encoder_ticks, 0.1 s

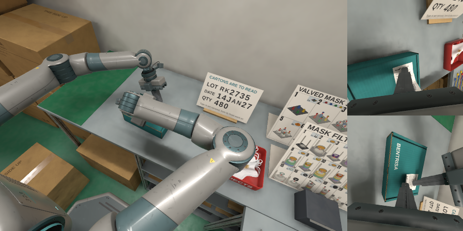R joints 97 30 -97 123 60 -86 5, 614 -89 106, 53 1 -85, 85 1 53, 0. L joints 86 11 -82 67 105 -78 55, 685 -85 84, -13 -44 -89, 4 -90 43, 0. Torso joints 657. Base. Camera 213 -359 750, 55 23 -80, 47 -88 7
3148,2390,944,3452,2734,1070,2106,0,3024,2169,1110,2808,3238,1165,2669,0,657,0,0,2048

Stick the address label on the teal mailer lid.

3146,2390,941,3453,2731,1072,2108,0,3023,2169,1108,2809,3238,1170,2669,0,657,0,0,2048
